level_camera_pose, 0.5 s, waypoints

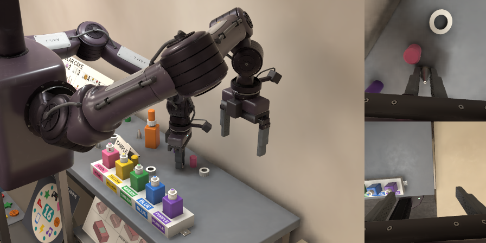R 142 612 1083, 0 100 0, 63 0 -78, 110. L -10 903 1449, 0 100 0, -30 0 -96, 17. Base. Camera 920, 0 46 89, 100 0 0
R535653521500600500563500422110 L497726612500600500470500404017 B500500500

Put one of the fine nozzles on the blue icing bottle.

L497711611500600500470500404013
